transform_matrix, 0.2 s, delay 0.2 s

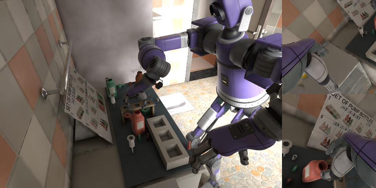R 541 -33 995, 0 0 -100, 89 -46 0, 46, tips 15 16 124, 24 77 125, 6 77 125, -10 40 66. L 492 393 1123, 0 0 -100, -89 46 0, 96, tips 15 12 123, 21 -106 124, 4 -106 125, -13 -107 122. Base. Camera 744 548 1497, -30 -76 -57, -92 40 -5
right matrix: 0.459 0.888 0.004 0.541 0.888 -0.459 -0.002 -0.033 0.000 0.004 -1.000 0.995; gripper: 0.046; thumb: 0.015 0.016 0.124; index: 0.024 0.077 0.125; middle: 0.006 0.077 0.125; ring: -0.010 0.040 0.066
left matrix: -0.461 -0.887 -0.002 0.492 -0.887 0.461 0.003 0.393 -0.001 0.003 -1.000 1.123; gripper: 0.096; thumb: 0.015 0.012 0.123; index: 0.021 -0.106 0.124; middle: 0.004 -0.106 0.125; ring: -0.013 -0.107 0.122
base: 0.000 0.000 0.000

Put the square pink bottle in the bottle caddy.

right matrix: 0.459 0.889 0.001 0.541 0.889 -0.459 0.002 -0.033 0.002 0.000 -1.000 0.987; ring: -0.010 0.040 0.065
left matrix: -0.461 -0.887 -0.002 0.492 -0.887 0.461 0.003 0.393 -0.002 0.003 -1.000 1.123
